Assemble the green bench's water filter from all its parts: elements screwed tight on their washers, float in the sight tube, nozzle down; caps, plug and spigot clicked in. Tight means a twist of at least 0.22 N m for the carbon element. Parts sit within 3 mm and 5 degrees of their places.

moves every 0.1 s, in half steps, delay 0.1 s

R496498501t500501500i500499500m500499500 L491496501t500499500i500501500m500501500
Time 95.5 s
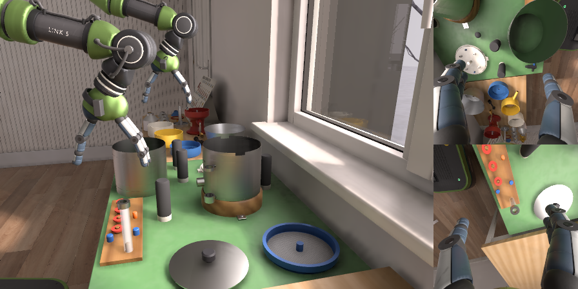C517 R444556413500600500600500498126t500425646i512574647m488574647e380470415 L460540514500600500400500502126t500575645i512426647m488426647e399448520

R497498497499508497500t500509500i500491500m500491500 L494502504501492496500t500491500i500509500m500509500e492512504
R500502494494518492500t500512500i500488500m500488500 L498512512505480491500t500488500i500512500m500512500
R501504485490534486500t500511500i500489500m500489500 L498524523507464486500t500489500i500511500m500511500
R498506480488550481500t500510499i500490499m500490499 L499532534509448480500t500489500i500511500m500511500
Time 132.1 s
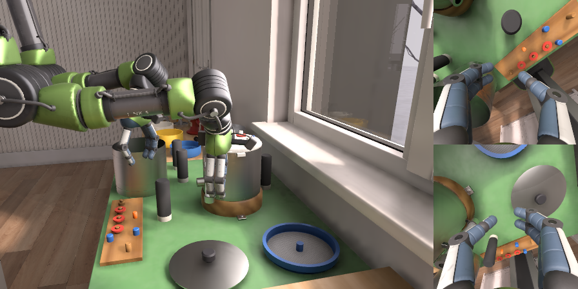C517 R502577420500600500477500403029t500476645i512522647m488522646e412519393 L446573457502600501441501419042t500530645i512471647m488471647e373524494

L422604462499530502500
L440606471499526502500
L462594482497520501500
L482574492498514499500
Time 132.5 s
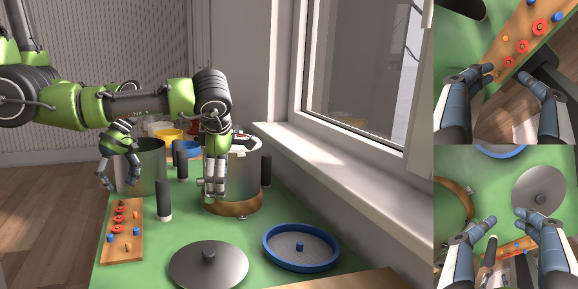C517 R502577420500600500477500403029t500476645i512522647m488522646e412519393 L433592451500600501428500431042t500530645i512471647m488471647e366524494

L492544497498508499500
hold
L497506501
hold
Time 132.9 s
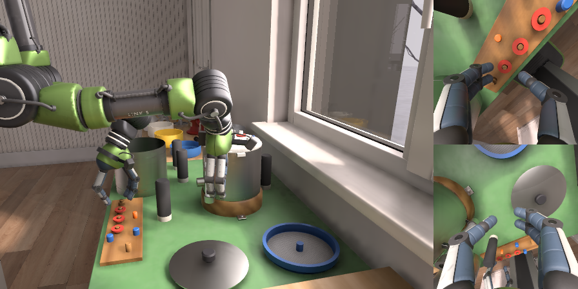C517 R502577420500600500477500403029t500476645i512522647m488522646e412519393 L432598450500600500426500433042t500530645i512471647m488471647e367524494

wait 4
L500500500
hold
hold
L500498500
hold
hold
L497516501t500495500i500505500m500506500
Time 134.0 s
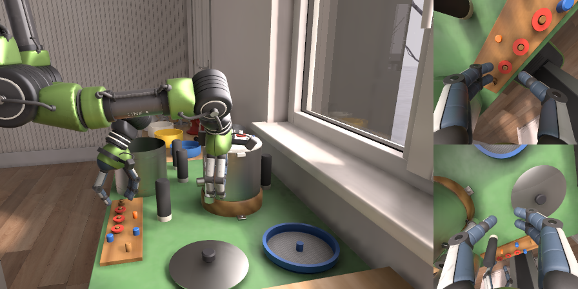C517 R502577420500600500477500403029t500476645i512522647m488522646e412519393 L433598450500600500426500433042t500530645i512471647m488471647e367524494

L497532501
L496544501t500495500i500505500
L496544501t500495500i500505500m500506500
L496532501t500496500i500505500m500506500
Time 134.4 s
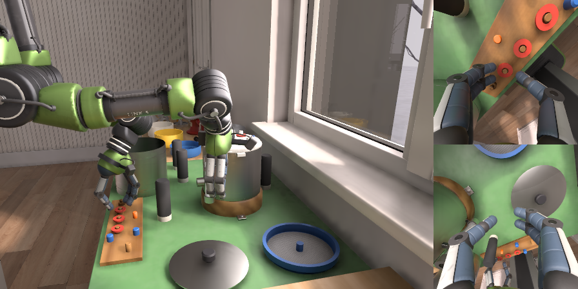C517 R502577420500600500477500403029t500476645i512522647m488522646e412519393 L432603450500600500426500433032t500525645i512476647m488476647e368524494

Lt500496500i500505500m500506500
Lt500496500i500505500m500506500
Lt500496500i500505500m500506500
Lt500498499i500502499m500502499
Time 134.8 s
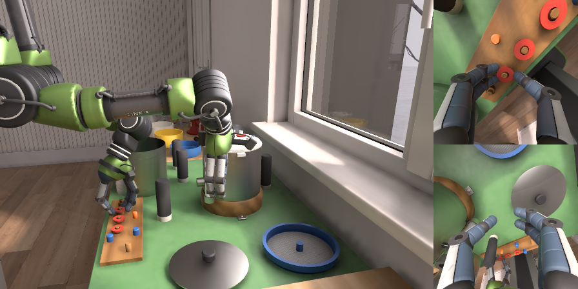C517 R502577420500600500477500403029t500476645i512522647m488522646e412519393 L432606450500600500426500433023t500521646i512481647m488482647e369524493

Lt500495498i500504498m500504498
Lt500492497i500506498m500506497
L498496499i500506498
L500474500t500492498i500506498m500507498
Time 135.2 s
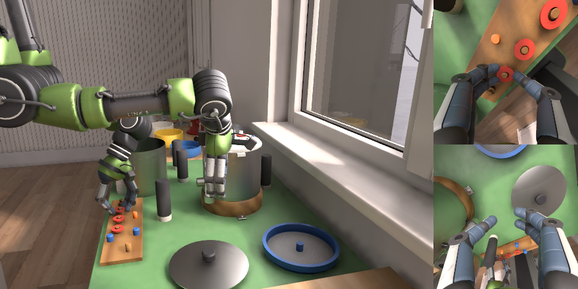C517 R502577420500600500477500403029t500476645i512522647m488522646e412519393 L432606450500600500426500433021t500520645i512482646m488483647e369524493

L500448500501498498500
L498412499501490498500
L497386501503482497500
L501368504505474498500
